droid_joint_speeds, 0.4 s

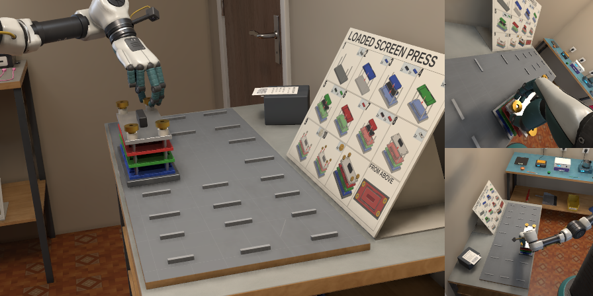R joints 58 -4 33 -39 -95 96, 619 -293 993, 0 1 -100, -8 -100 -1, 33, tips 15 23 125, 23 71 125, 6 71 126, -10 39 64, -21 40 57. Torso joints 442. Base. Camera -192 -1424 1327, 64 70 -32, 73 -68 -7

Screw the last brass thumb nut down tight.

[-0.50, 0.03, 0.97, 0.07, 0.29, -1.20, 0.66, 0.000, 0.000, 0.000, 0.000, 0.000, 0.000, 0.000, 0.000, 0.000, 0.000, 0.002, 0.004, -0.001, 0.000, 0.006, 0.000, 0.000, 0.000, 0.000]
